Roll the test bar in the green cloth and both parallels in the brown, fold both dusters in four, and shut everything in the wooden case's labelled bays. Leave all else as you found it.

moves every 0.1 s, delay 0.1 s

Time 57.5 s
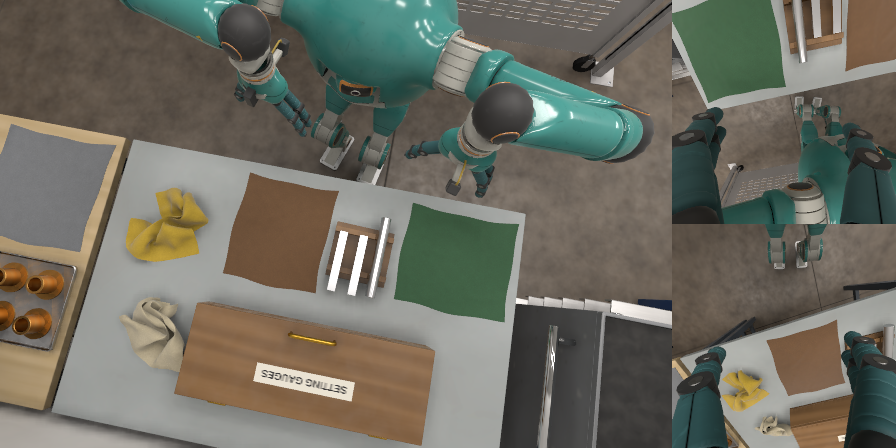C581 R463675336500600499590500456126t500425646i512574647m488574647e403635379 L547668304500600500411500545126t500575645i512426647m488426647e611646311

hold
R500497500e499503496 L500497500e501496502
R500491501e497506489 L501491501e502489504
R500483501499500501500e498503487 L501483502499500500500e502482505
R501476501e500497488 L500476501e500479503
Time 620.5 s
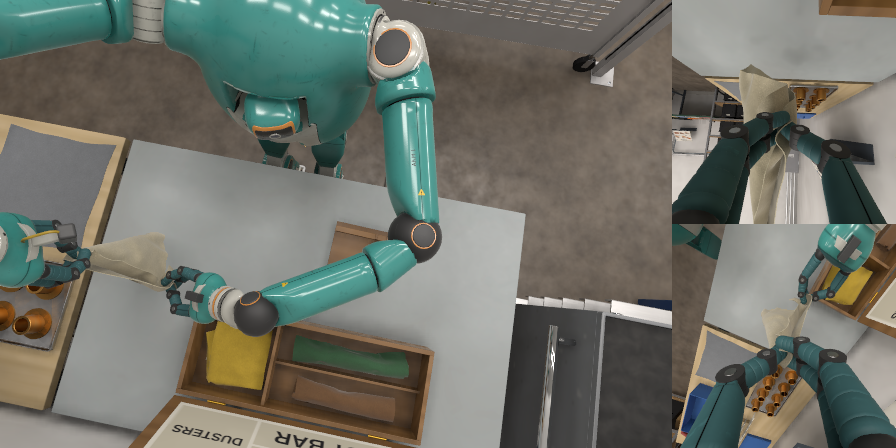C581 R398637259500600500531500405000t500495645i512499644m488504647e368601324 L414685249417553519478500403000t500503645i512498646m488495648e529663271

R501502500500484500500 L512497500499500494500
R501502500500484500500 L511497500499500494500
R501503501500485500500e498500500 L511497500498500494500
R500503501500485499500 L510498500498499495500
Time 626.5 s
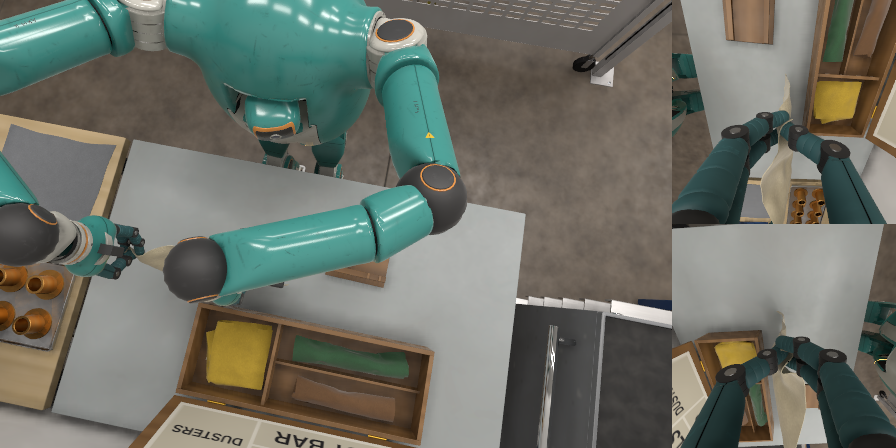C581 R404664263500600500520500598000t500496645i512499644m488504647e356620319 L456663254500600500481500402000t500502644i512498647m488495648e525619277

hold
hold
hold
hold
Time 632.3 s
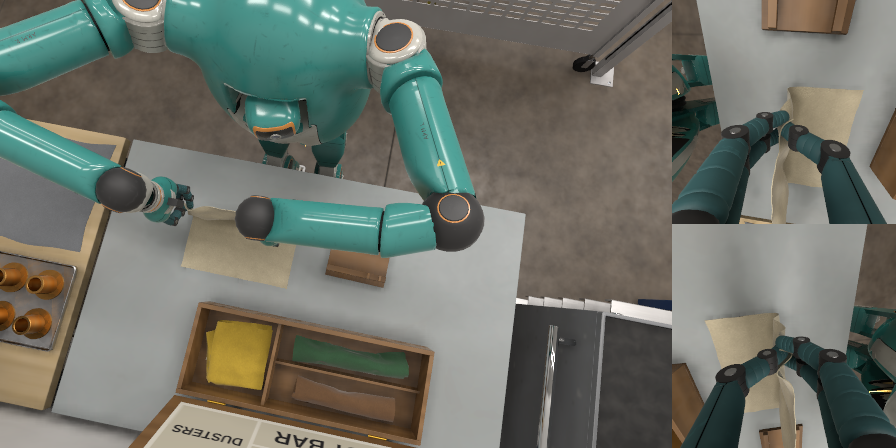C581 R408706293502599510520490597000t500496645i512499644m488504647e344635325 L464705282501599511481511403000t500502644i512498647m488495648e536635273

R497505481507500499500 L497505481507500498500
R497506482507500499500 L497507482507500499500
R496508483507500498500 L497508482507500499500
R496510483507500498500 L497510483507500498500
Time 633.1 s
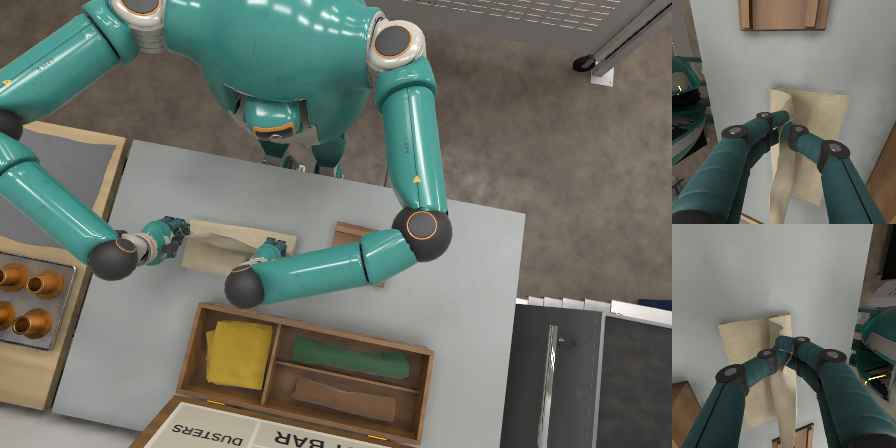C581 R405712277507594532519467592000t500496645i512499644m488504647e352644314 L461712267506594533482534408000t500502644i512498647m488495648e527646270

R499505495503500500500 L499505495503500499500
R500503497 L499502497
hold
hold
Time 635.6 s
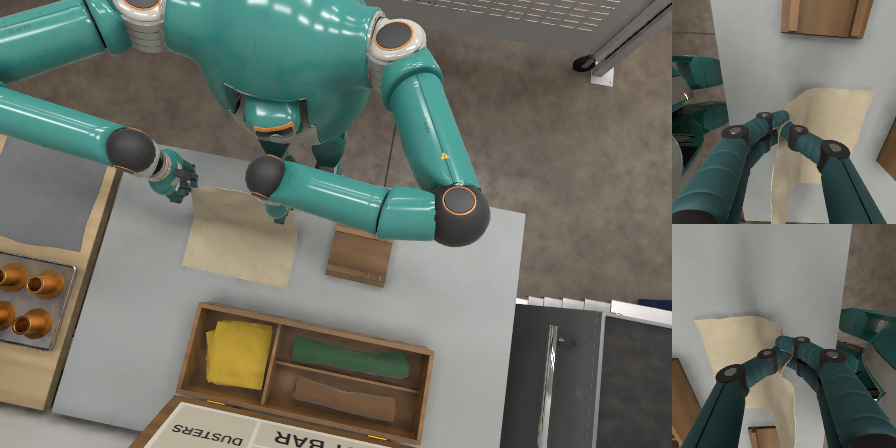C581 R411706305500600501519499598000t500496645i512499644m488504647e341632330 L467706294500600500480500402000t500501644i512497647m488495648e537631274

R499517496502500500500 L499518496502500500500
R498512487504500499500 L498512487504500499500
R497509481506500499500 L497509480505500499500
R496507477506500499500 L496507477505500499500
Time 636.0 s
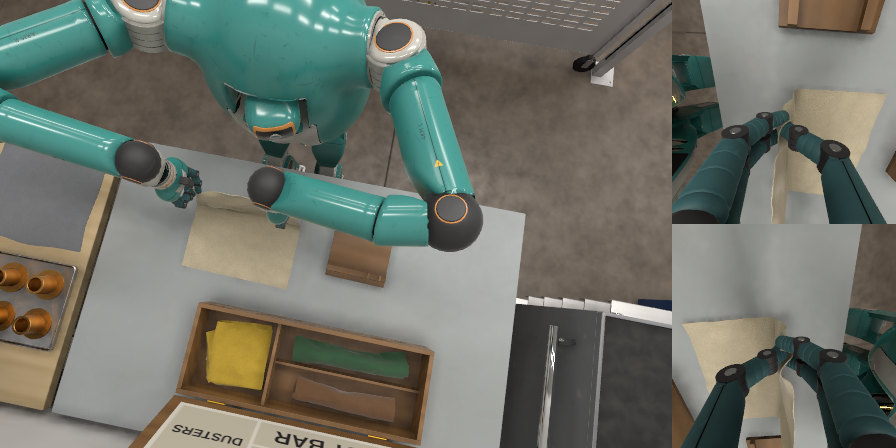C581 R410712303501600504519496598000t500496645i512499644m488504647e342635328 L466712292501600503480503402000t500501644i512497647m488495648e536635273

R496506477506500499500 L496506477506500499500
R496505478506500499500 L496505478507500499500
R496504478506500499500 L496505478507500498500
R496505478507500498500 L496505478506500498500
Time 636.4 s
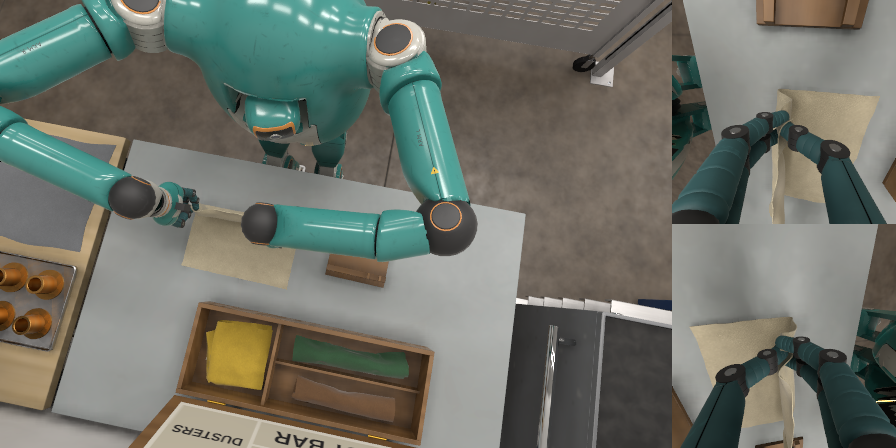C581 R408715294503599513519487597000t500496645i512499644m488504647e344639323 L464714283502599513480513403000t500501644i512497647m488495648e535640272

R496506479507500498500 L496506479507500499500
R496506479507500499500 L496507479507500499500
R496507480507500499500 L496507480507500498500
R496508481507500499500e513508486 L496508481507500498500
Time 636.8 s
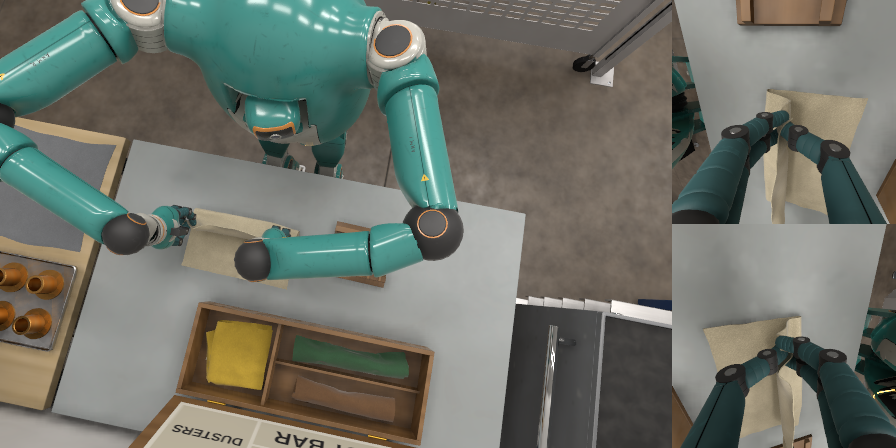C581 R406717283505597525519474595000t500496645i512499644m488504647e348643318 L462717273505597525481525405000t500501644i512497647m488495648e532644271

R497508483506500499500e513507487 L497509483506500499500
R498507485505499499500e511507489 L497508486505500499500
R498506489504500499500 L498506489504500499500
R498504493 L499503493
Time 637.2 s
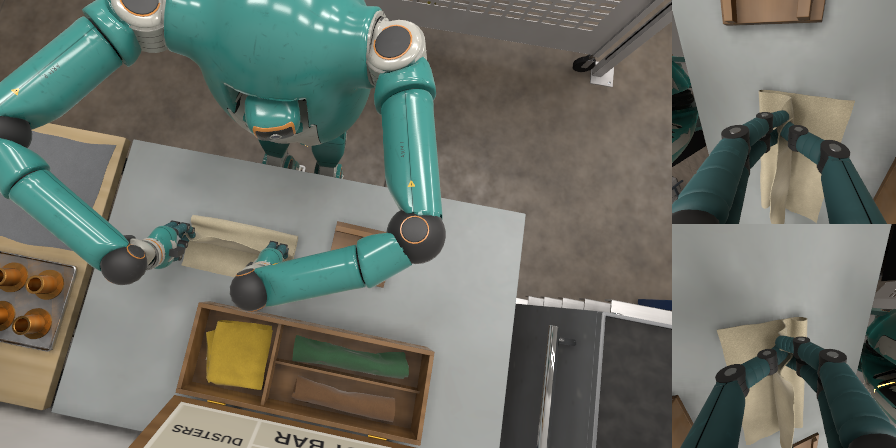C581 R405720277507594534518466592000t500496645i512499644m488504647e353647313 L461720266507594534481534408000t500501644i512497647m488495648e526649270

R499502497501500500500 L499501496
L500501500500500500500
hold
L500500500
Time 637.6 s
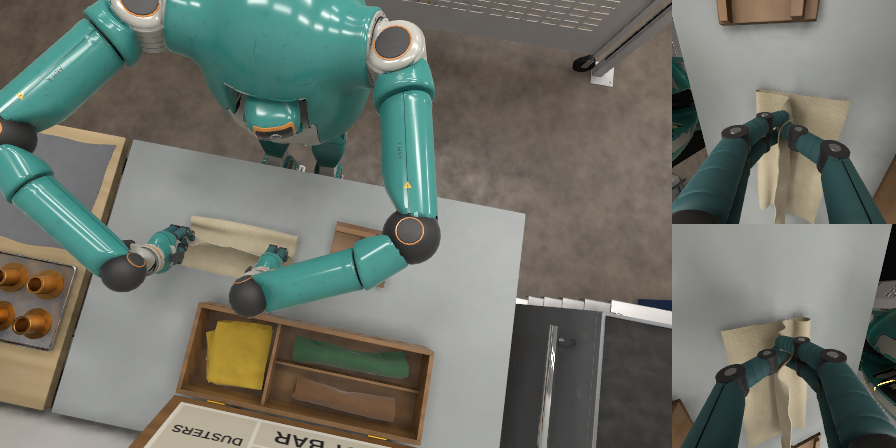C581 R405721276507593535518464592000t500496645i512499644m488504647e354648311 L461721265507593535482536408000t500501644i512497647m488495648e525651269

hold
hold
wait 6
R500501498 L500501498
R499503495501500500500 L499502495501500500500
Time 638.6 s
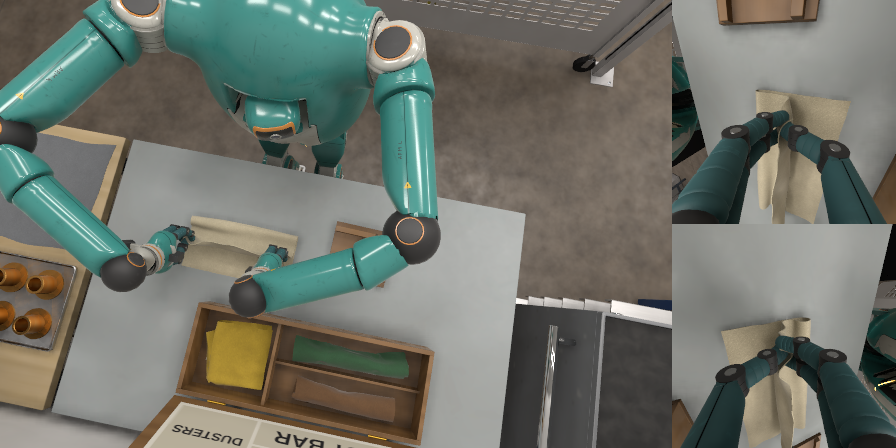C581 R405721276507593535518464592000t500496645i512499644m488504647e354648311 L461721265507594535482535408000t500501644i512497647m488495648e525651269

R499505492 L498505492
R499506490501500499500 L498507490502500499500
R498507490501500499500 L498507490
R498507490501500500500 L498507491501500500500
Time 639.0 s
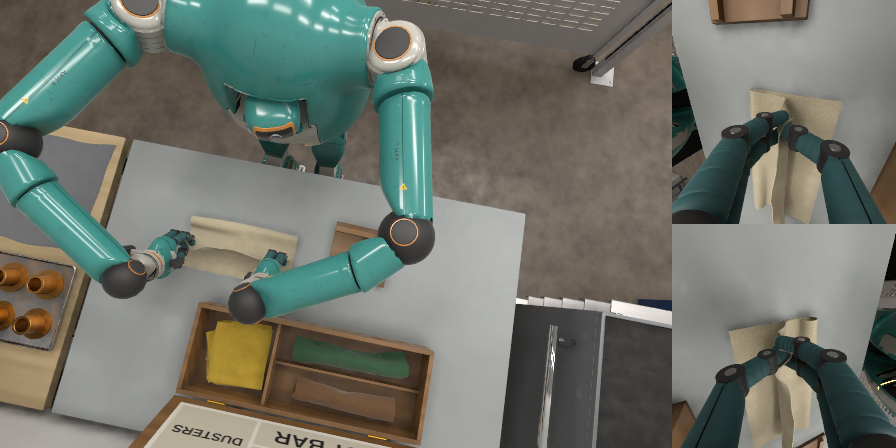C581 R404723273507593536518463591000t500496645i512499644m488504647e356650310 L460722262507593536482537409000t500501644i512497647m488495648e522653269

R498508491501500500500 L499507491501500500500
R498508491501500500500 L499508491
R498509491 L498508491
R498508491 L498508491500501500500
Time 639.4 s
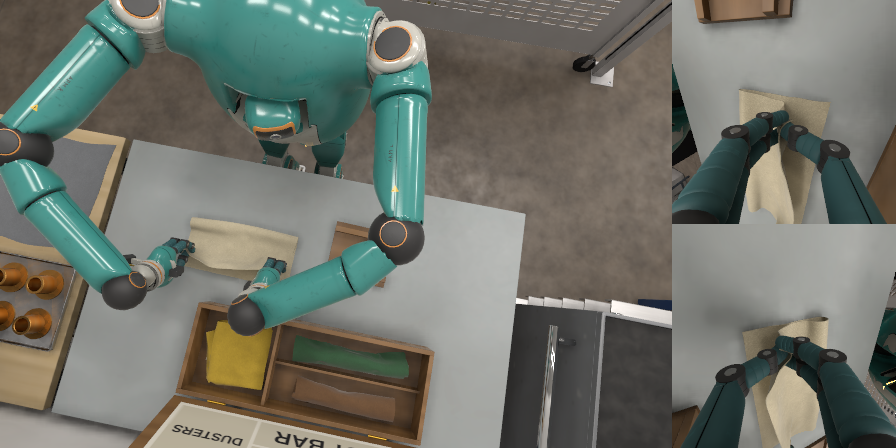C581 R403726269508592538518461590000t500496645i512499644m488504647e359653307 L459726258507592538482539410000t500501644i512497647m488495648e519655269

R499508493 L498508492
R499507494 L499507494500500500500
R499505496 L499505496
R500503497 L500504497
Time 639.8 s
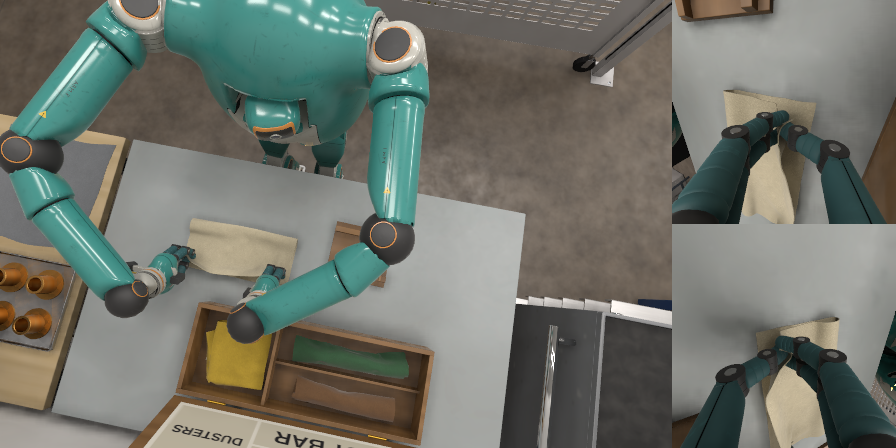C581 R403730265508592538518461590000t500496645i512499644m488504647e362656306 L458729254508592538482539410000t500501644i512497647m488495648e516658270

hold
hold
hold
hold
hold
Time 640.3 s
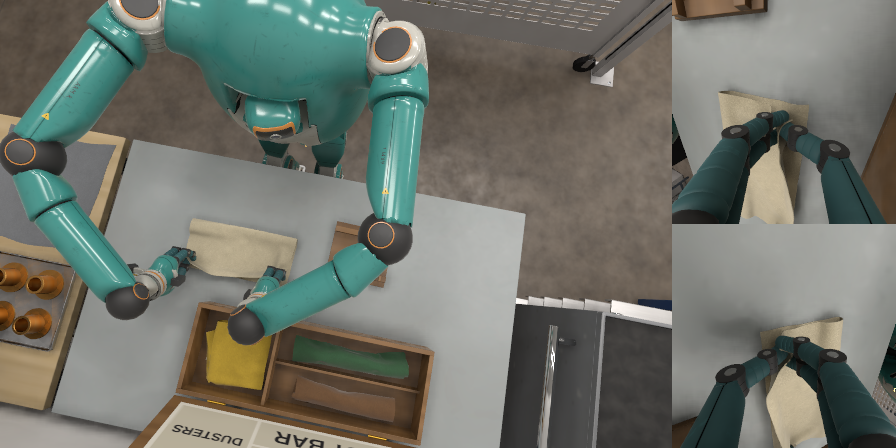C581 R403730264508592538518461590000t500496645i512499644m488504647e362656305 L458730254508592538482539410000t500501644i512497647m488495648e515659270

R500500501498500501500t500521487i500489493m500481489 L500499501498500500500t500481488i500517489m500520489
R500500503495500501500t500505495i500502499m500496495 L500499502495500501500t500497496i500503495m500506495
R500499503494500501500t500487500i500515502m500513499e492491506 L500499503494500502500t500516501i500486499m500489498
R501499502494500501500t500482501i500522503m500518500 L499499503494500502500t500523502i500481500m500484499
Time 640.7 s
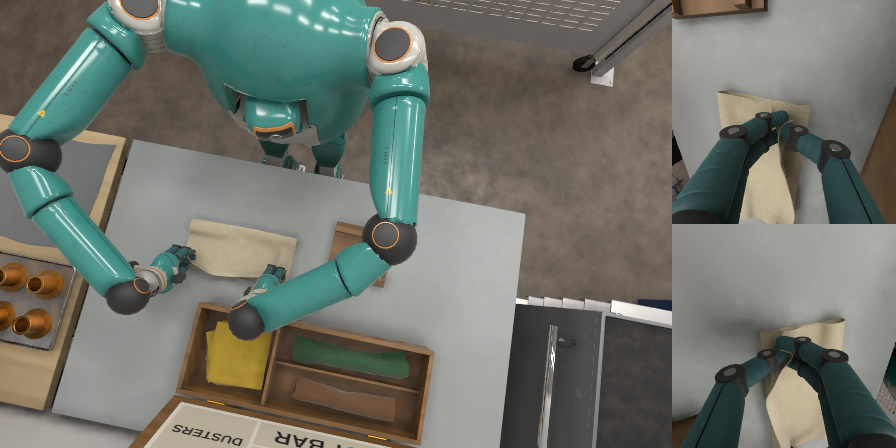C581 R403730265507594534518466592000t500496644i512500643m488505646e361655306 L458730254507594534481535408000t500501643i512496646m488494647e517657269

R501499501494500501500t500478502i500524503m500519500 L500498501494500501500t500525503i500479501m500482500
R500500500495500501500t500488501i500514501m500511500 L500499500495500501500t500513501i500488500m500489500
R500498499494500501500t500496500i500505500m500504500 L500499500495500501500t500503500i500496500m500496500
R500498499494500501500 L500499499494500501500
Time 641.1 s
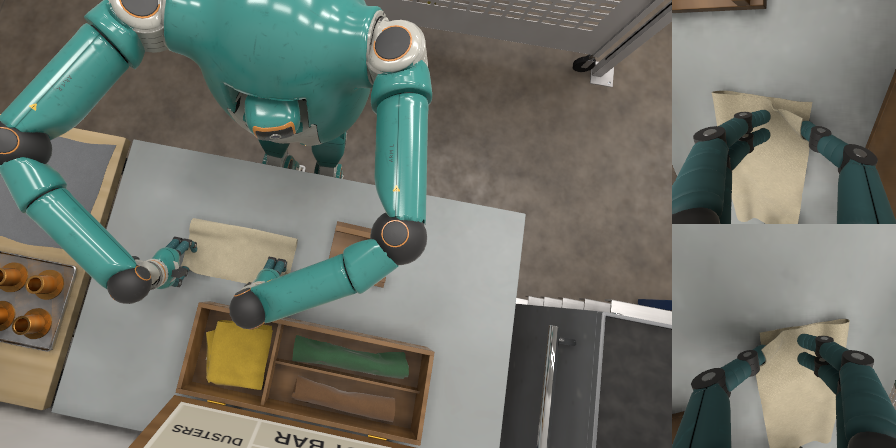C581 R403730265505596526519474595031t500475645i512523646m488523646e358652308 L458730254505596526481526405032t500525645i512477646m488477646e520655269

R500498499494500501500t500501500i500499500m500499500 L499498498494500501500
R500499499495501501500 L499498498494500501500m500501500
R500499499
R499500499499500500500
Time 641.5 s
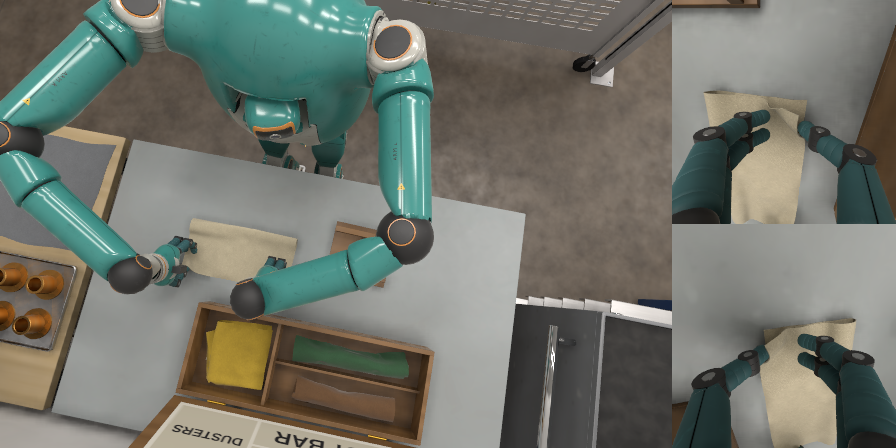C581 R403729265504598518519481596030t500476645i512523646m488523646e356651310 L458729254504598518481518404030t500524645i512477646m488477646e523653269

hold
R500500500
L500500500
R500498498498500501500 L500498497498500501500
R499496496496500501500 L500497495497500501500
R499494495495500501500 L500494494495500501500
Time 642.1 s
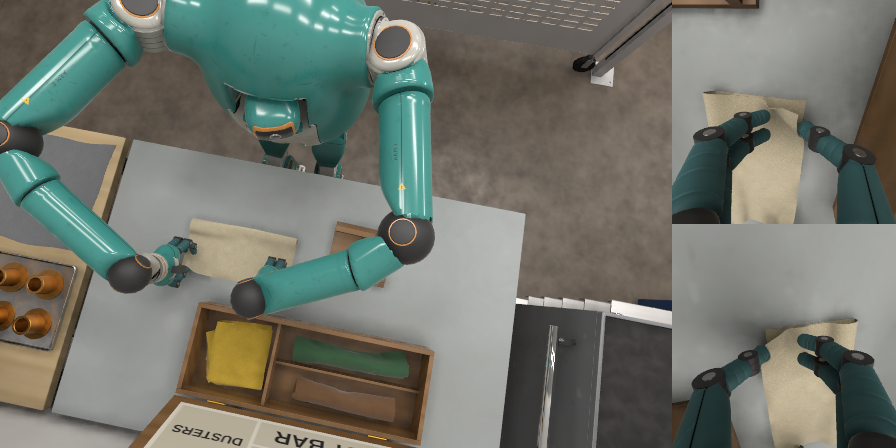C581 R403729264503599516520483597029t500476645i512523646m488523646e355650310 L458729253503599516481517403030t500524645i512477646m488478646e523652269

R499492494495500501500 L500492494495500501500
R499489495496500501500 L500489496496500501500
R500488497497500501500 L500489497497500501500
R500488499497500500500 L499488498497500500500
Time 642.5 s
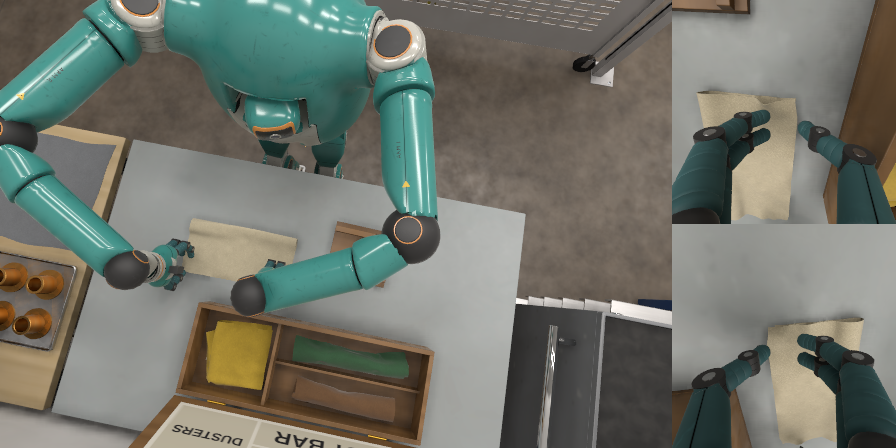C581 R402726262502600510520490598029t500476645i512523646m488523646e354648311 L458725251502599510481510402030t500524645i512477646m488478646e525649270

R500488499498500500500e498490503 L499487499498500500500
R499488499498500500500 L500488499
R500489499 L500489499499500500500
R500492500499500501500 L500492500
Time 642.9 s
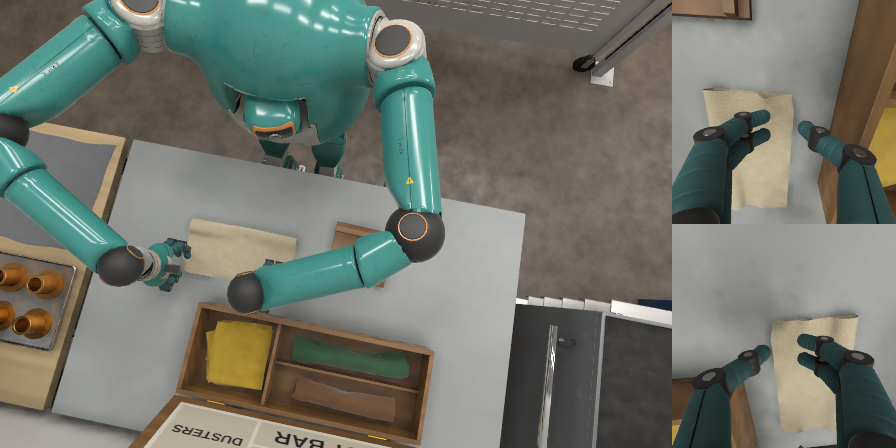C581 R402720261501600506520494598029t500476645i512523646m488523646e353644313 L458720250501600507480507402030t500524645i512477646m488478646e526646270

R500494500 L500494500499500501500
L500497500
hold
hold
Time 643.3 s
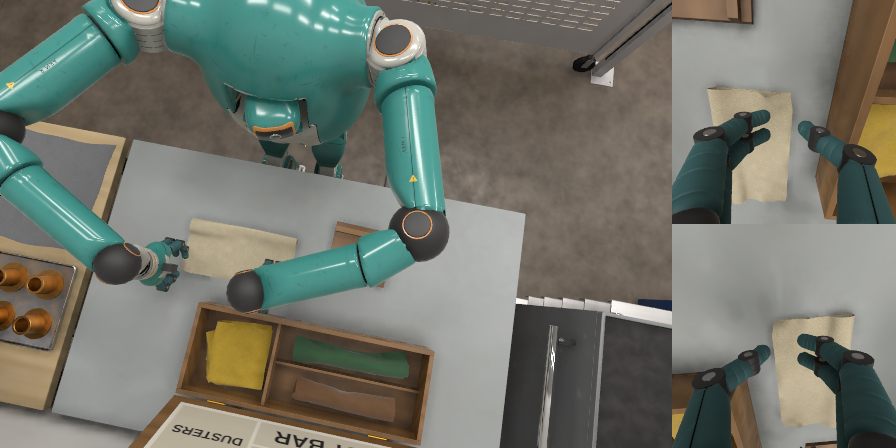C581 R402718261500600505520495598029t500476645i512523646m488523646e353643313 L458717250500600505480505402030t500524645i512477646m488478646e527644270

R503499504500503500500 L498499499500503500500
R506498510499507500500 L495498497499507500500
R510497514499511500500 L492497496499512500500
R513497517499515500500 L491496496499515500500
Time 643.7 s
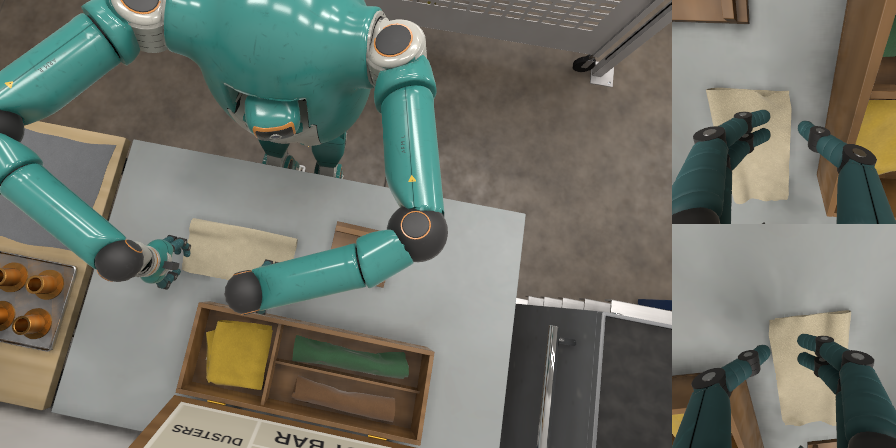C581 R403717263501600504525496597029t500476645i512523646m488523646e353642314 L457717249501600505476505403030t500524645i512477646m488478646e525645270

R514497518499516501500 L491496495498516500500
R514497518499516501500 L490497496498516501500
R514498516499516500500e502492500 L490497497499516501500
R515498515499517500500 L490497498499516500500
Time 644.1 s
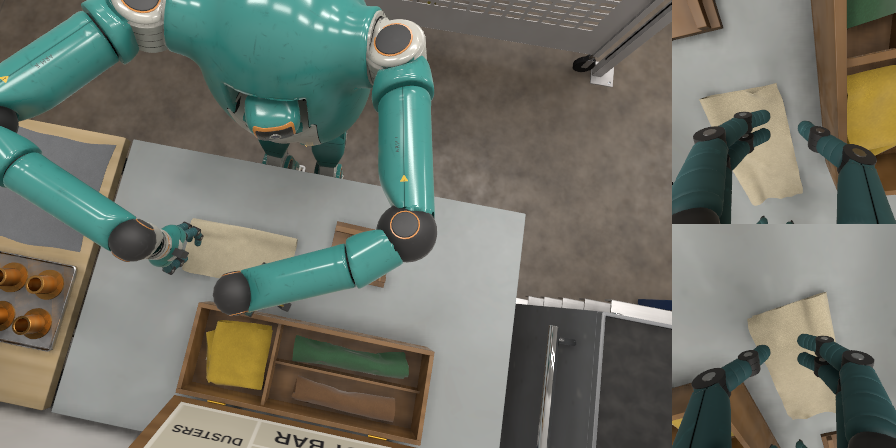C581 R409716270501600502546498589029t500476645i512523646m488523646e352640315 L453716247501600503454503411030t500524645i512477646m488478646e521645270

R514498514499517501500 L490498499498516500500
R514499512499516501500 L490499500498516501500
R514500510500516500500 L491500501499517501500
R514500509500516500500 L491500502499517500500
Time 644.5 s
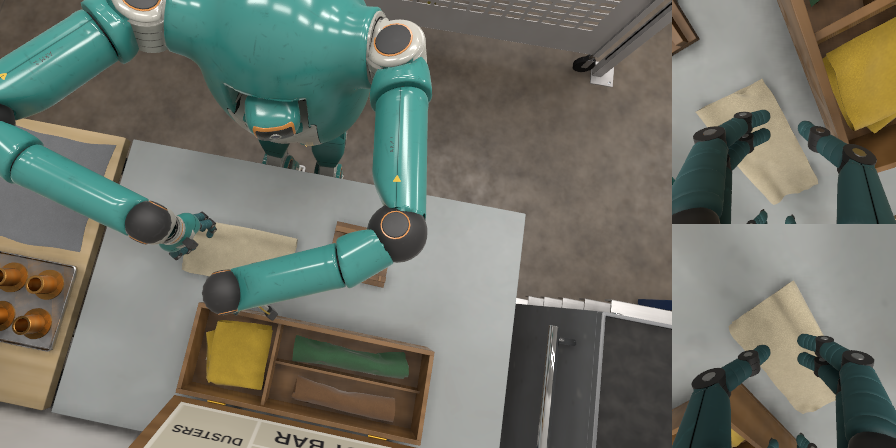C581 R415715276500600500566500575029t500476645i512523646m488523646e353638314 L448715247501600500434501425030t500524645i512477646m488478646e518645270

R514500508500516500500 L490500503500516500500e491498501
R514500507500516500500 L490500504500516500500
R514501507500517500500 L490501506500516500500
R514502506500517500500 L490502506500516500500
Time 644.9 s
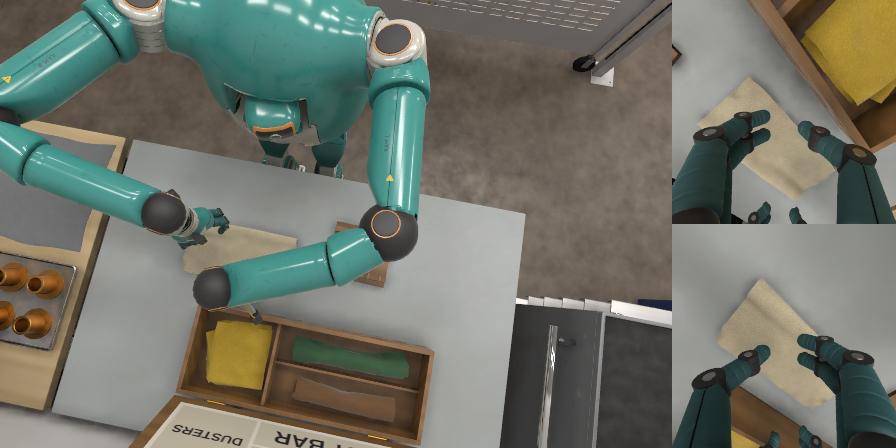C581 R421715279500600500582500557029t500476645i512523646m488523646e356637312 L444715248500600500418500443030t500524645i512477646m488478646e514645270

R514502506500516500500 L490502507500516500500
R514502505500516500500e511497493 L491502508500516500500
R514502504500516500500 L491502508500516500500
R513502503500516500500 L491503508500517500500
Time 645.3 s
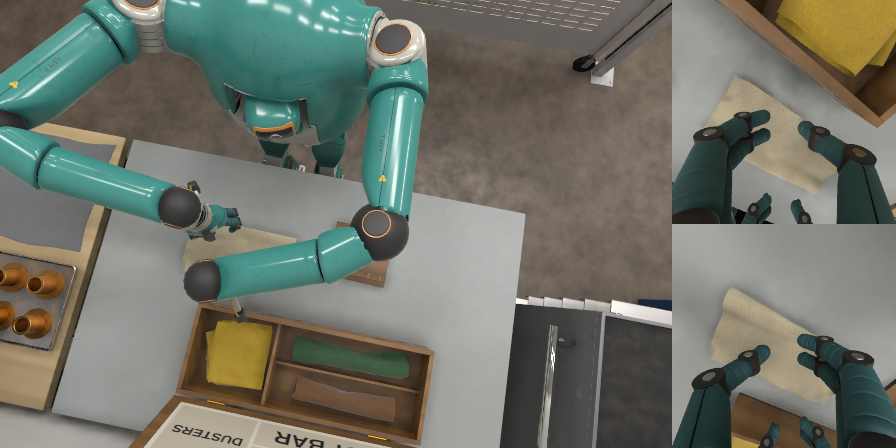C581 R427716282500600499594500535029t500476645i512523646m488523646e360637309 L440715251501600500406500465030t500524645i512477646m488478646e511646271

R512503502501516500500 L491504507500517500500
R511504500501516500500 L491503507500516500500
R511505499500516500500 L492505508500516501500
R511507499500517500500 L492507508500516501500
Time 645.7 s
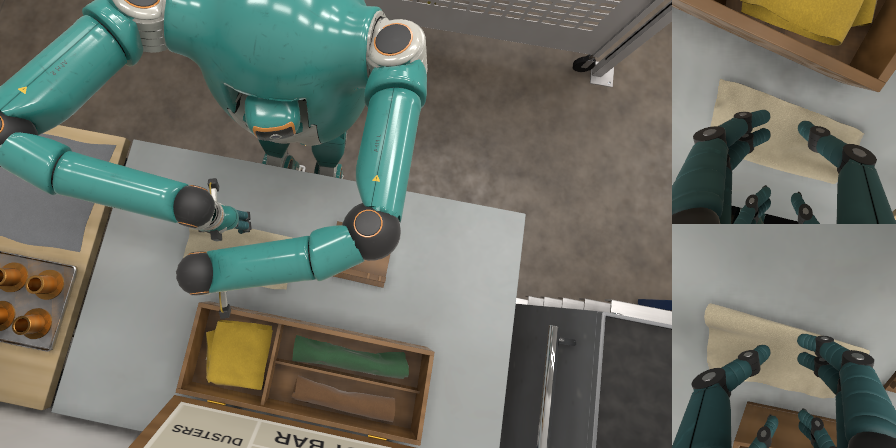C581 R432717283500600500599500515029t500476645i512523646m488523646e365637306 L437717254501600500401500486030t500524645i512477646m488478646e508647271

R510510499500517500500 L493510508500516500500
R508514499500515500500 L494513507500515500500
R505516499500512500500e507506495 L496516505500513500500
R503517499500509500500 L498518502500509500500
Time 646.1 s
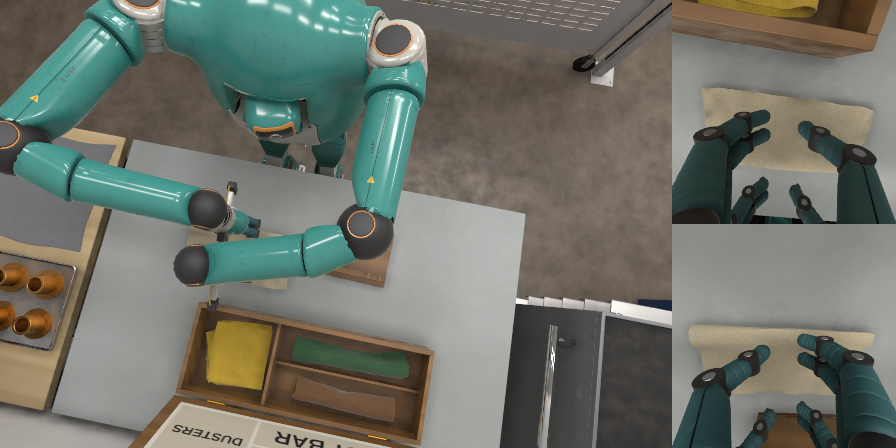C581 R437722282500600500599500487029t500476645i512523646m488523646e369640303 L433721258500600500401500513030t500524645i512477646m488478646e506650271

R501517499499505500500 L499518501500505500500
R501517501 L500517501
R500514501 L500513500
R499510500 L500509500
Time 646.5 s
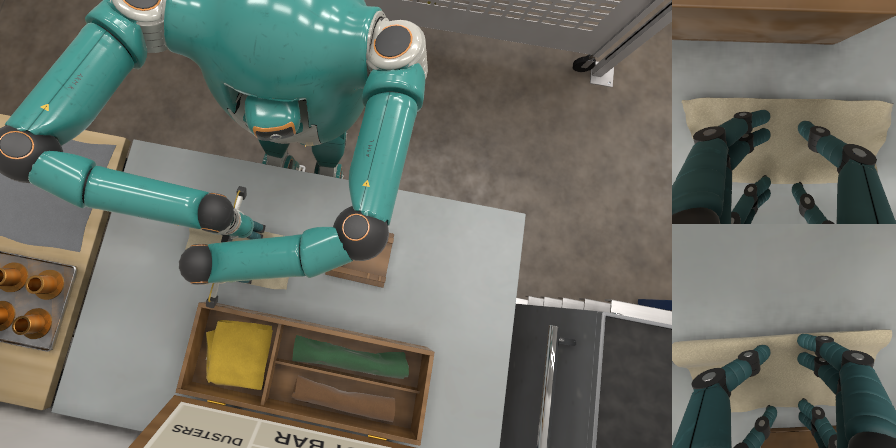C581 R438729282500600500598500479029t500476645i512523646m488523646e371643301 L433729258500600500402500522030t500524645i512477646m488478646e504654271

L500505500
hold
hold
hold
hold
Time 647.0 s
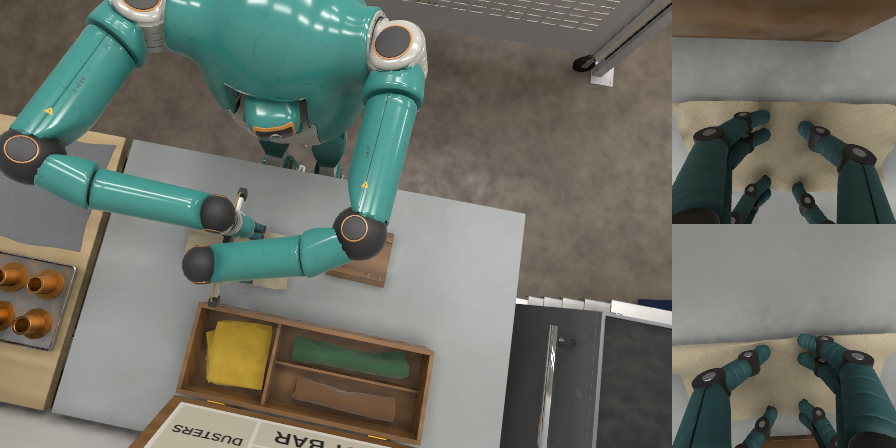C581 R438732282500600499598500479029t500476645i512523646m488523646e371645301 L433731258500600500402500522030t500524645i512477646m488478646e504656271

R500501500
L500502500
R500502500 L500503500
R500502500 L500504500
L500504500
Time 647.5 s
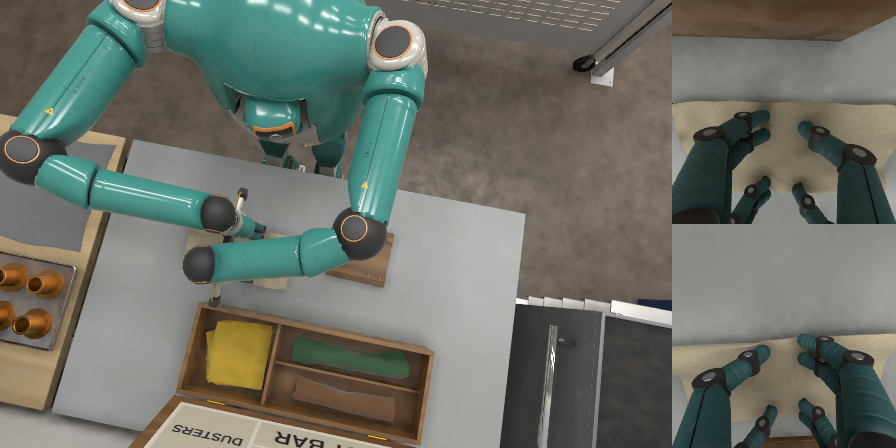C581 R438733282500600499598500479029t500476645i512523646m488523646e371645301 L433732258500600500402500522030t500524645i512477646m488478646e504656271

R500501500 L500504500
R501502500 L500504500t500498500i500501500m500501500
L500505500t500495499i500504499m500504499
R500502499 L500504500t500493498i500505499m500505499
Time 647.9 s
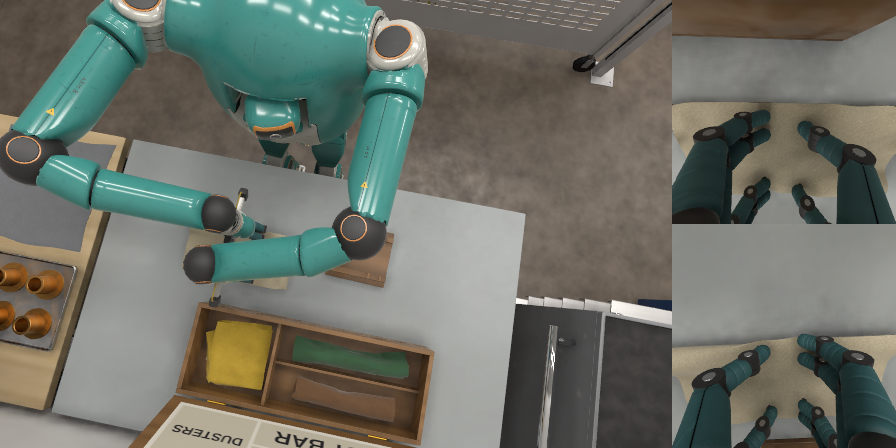C581 R438733282500600500598500479029t500476645i512523646m488523646e371646301 L433732258500600499402500521029t500523645i512477646m488478646e504657271

hold
Lt500498500
Li500500501m500500501
Lt500502501
Rt500503500i500496500m500497500 Lt500500501i500501501m500501501
R500501500t500504500m500496500 Lt500491497i500507498m500507498
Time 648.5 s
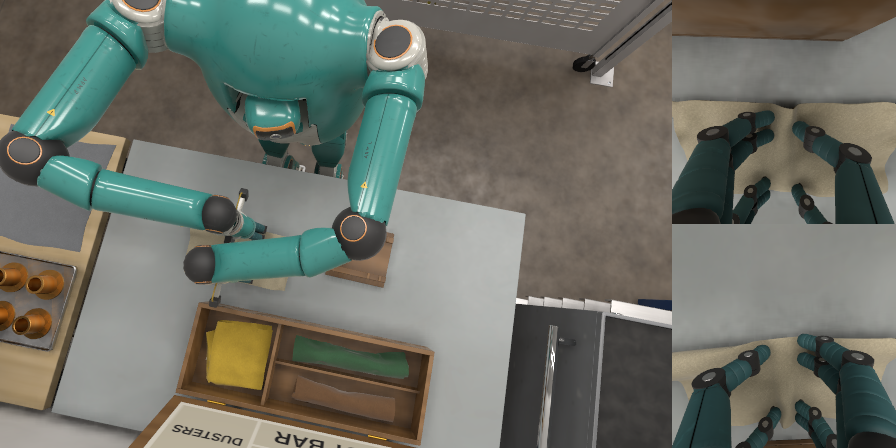C581 R438733282500600499598500479029t500476645i512523646m488522646e371646301 L433733258500600499402500521019t500518644i512482645m488482645e504657271

R500502500t500504500i500495500 Lt500482492i500514495m500514495
Rt500504500i500495500m500496500 Lt500478489i500517493m500518493
Rt500504500m500496500 L500503500t500483492i500514495
R500502500i500495500 Lm500516495
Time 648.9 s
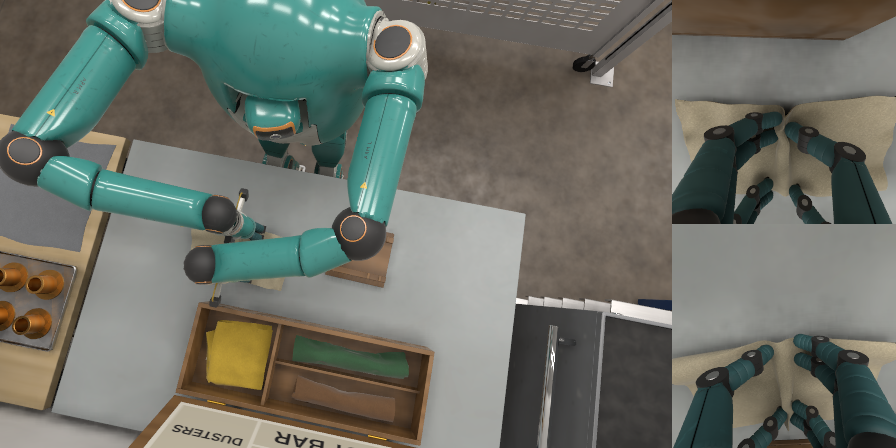C581 R438733282500600499598500479020t500481645i512518646m488518646e371646301 L433733258500600500402500522003t500509641i512491642m488487644e504657271

R500503500t500504500i500495500m500496500 Lt500485493
L500503500i500510496
Rt500503501i500495500m500497501 L500504500t500484492m500515494
Rt500503501i500495500m500497501 Li500511496m500513495
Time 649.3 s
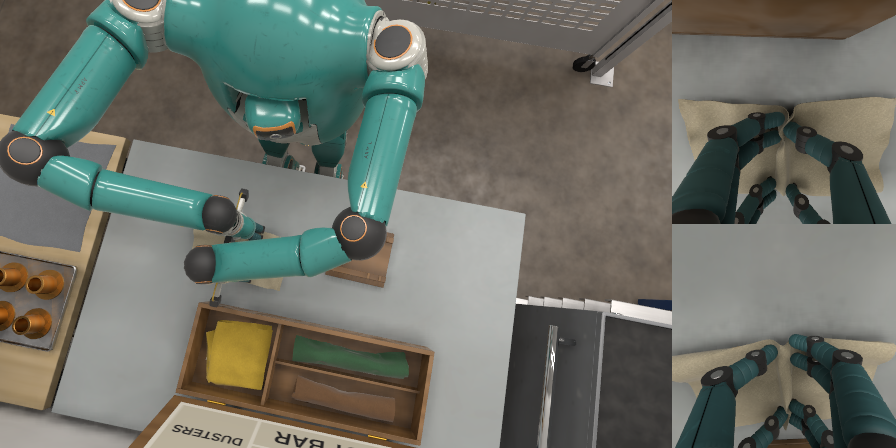C581 R438733282500600499598500479011t500485645i512513646m488514646e371646301 L433733259500600500402500522000t500508641i512493642m488491643e504657271

Rt500504500m500496500 Li500512496
Rt500505500i500495500m500495500
Rt500505500i500495500m500495500 Lt500483491
R499503501t500499500i500495500m500495500 Li500513495m500512495
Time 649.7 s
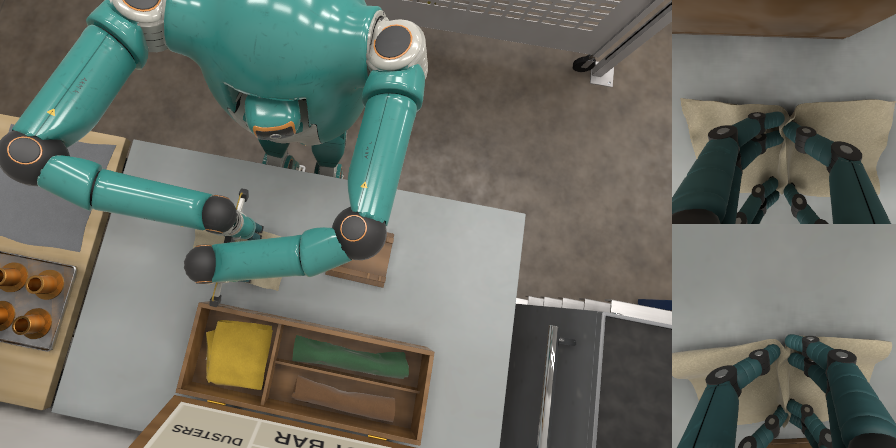C581 R438733282500600499598500479005t500488645i512509647m488511647e371646301 L433733259500600499402500522000t500508642i512493643m488493643e504657271

R499503501t500499500i500494500m500494500 L500503499
R500503501i500494500m500494500
R499502501501500500500m500494500
R499503501i500496499m500493499
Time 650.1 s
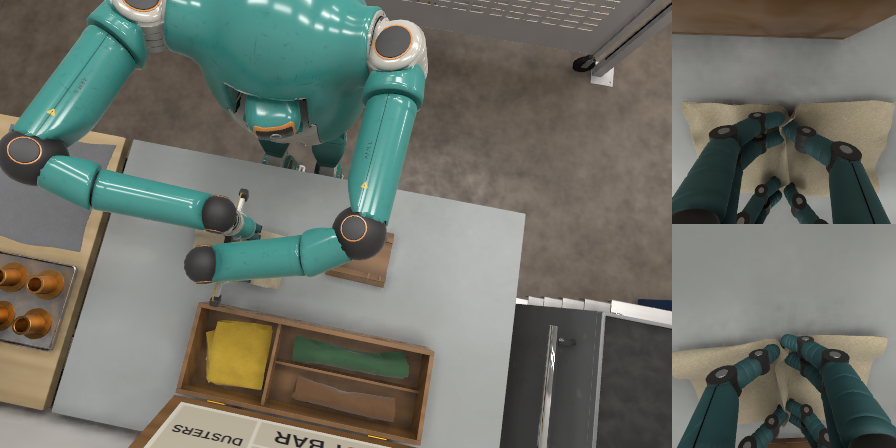C581 R438733282500600499598500479002t500487646i512504648m488507647e371646301 L433733259500600500402500522000t500508642i512493643m488494643e504657271

Rt500508497i500494497m500494497
Rt500518492i500486493m500488493
R499503501t500526486i500480488m500481489
Rt500527485i500479488m500481489
hold
Lm500512495
R500503501
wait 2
L500504499
R500504501
hold
R500503501
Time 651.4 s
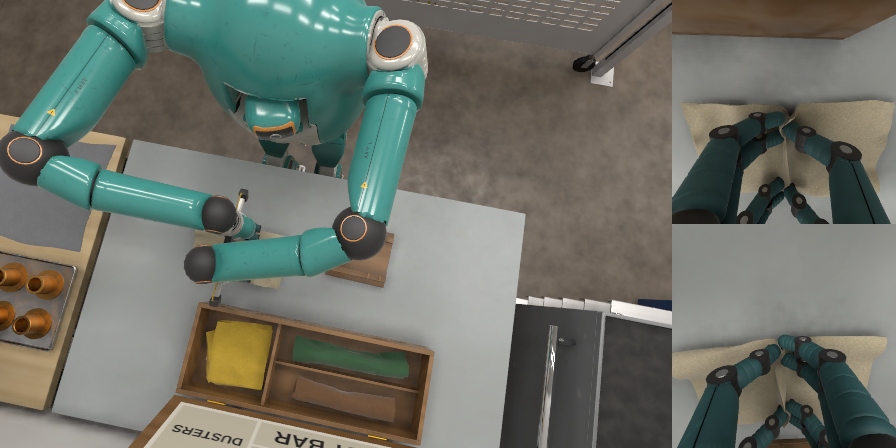C581 R438733282500600499598500479000t500488645i512502647m488503646e371646301 L433733259500600500402500522000t500508642i512493644m488494643e504657271

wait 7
L500503499
hold
hold
R500501501 L500501499
R500499501 L500498499
R500495501 L500495499t500482490i500513494
R500491501 L500491499
R500489502 L500489499m500513494
R500490502i500489493 L500489499
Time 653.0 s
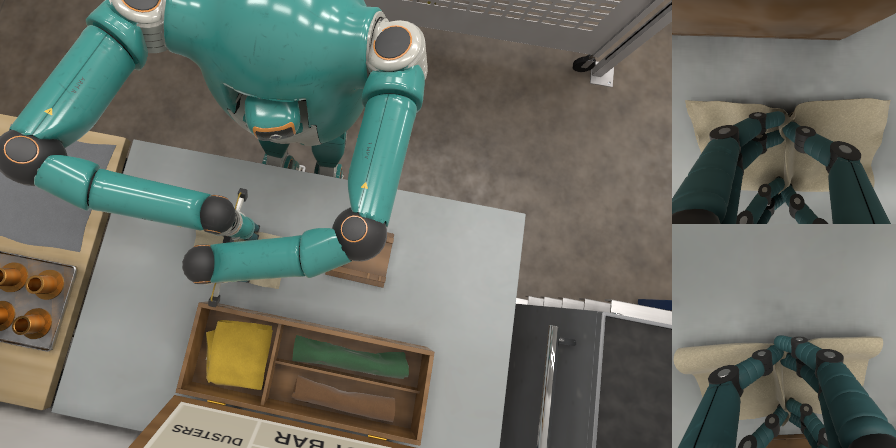C581 R438731281500600499598500479000t500492644i512493642m488503646e371645301 L433731259500600500402500522000t500507642i512493644m488494643e504656271

R500490501i500490494 L500489499
R500490501 L500489498
R500491502 L500490499
R500493502 L500492499
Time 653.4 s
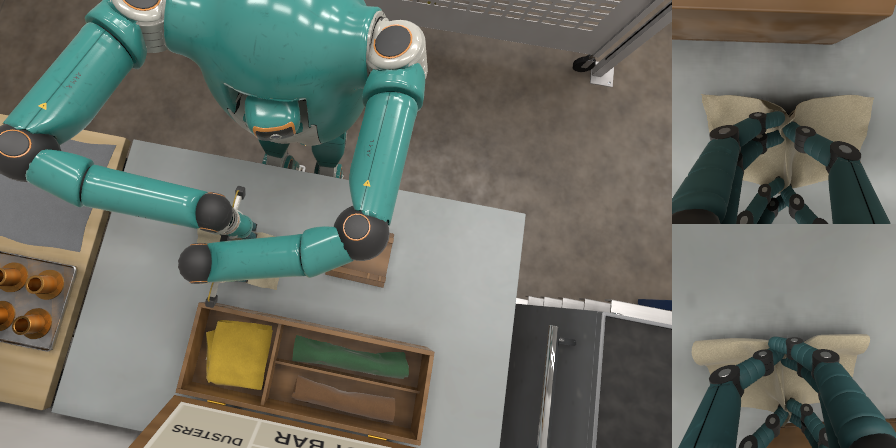C581 R438726281500600499598500479000t500492644i512492642m488503646e370642302 L433726259500600500402500522000t500507642i512493644m488494643e505653271

R500495501 L500494499
R500497501 L500496498
hold
hold
